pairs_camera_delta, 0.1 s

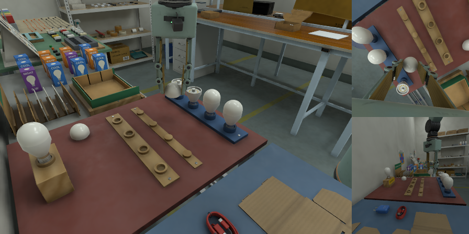R -9 -103 693, -3 83 56, -100 -4 1, 55. Base. Camera 436, 0 -82 -57

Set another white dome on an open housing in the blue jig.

position x=+45 y=-27 z=+23 rotation rx=+0.4 ry=+0.8 rz=-1.0 grip=-2
